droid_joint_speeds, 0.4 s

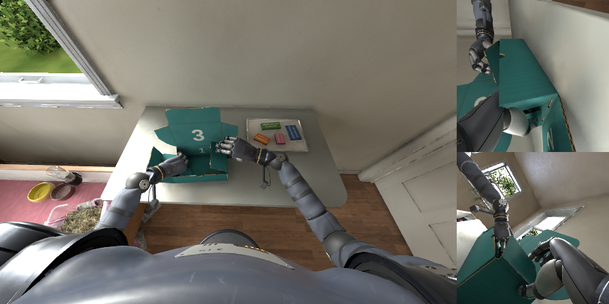R joints 12 17 -31 94 106 -46 -98, 464 56 955, 34 74 -57, -9 63 77, 54, tips 15 5 125, 21 72 125, 4 76 125, -12 72 122, -27 74 109. L joints -21 28 0 117 51 -37 -94, 453 253 873, 77 20 -61, -25 97 1, 0, tips 10 -38 124, 19 -51 126, 4 -51 125, -12 -50 121, -28 -50 109. Torso joints 784. Base. Head 5 56. Camera 117 3 1483, 55 5 -83, 8 -100 0

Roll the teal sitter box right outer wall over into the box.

[-0.14, -0.05, 0.06, 0.06, -0.04, 0.14, -0.20, 0.53, 0.001, 0.010, 0.000, 0.000, -0.010, 0.000, 0.000, -0.010, 0.000, 0.000, -0.010, 0.000, 0.000, -0.009, 0.000, 0.00, 0.00, 0.00, 0.00, 0.00, 0.00, 0.00, 1.00, 0.000, 0.000, 0.000, 0.000, 0.000, 0.000, 0.000, 0.000, 0.000, 0.000, 0.000, 0.000, 0.000, 0.000, 0.000, 0.000, 0.000, 0.000, 0.000, 0.00, 0.00]
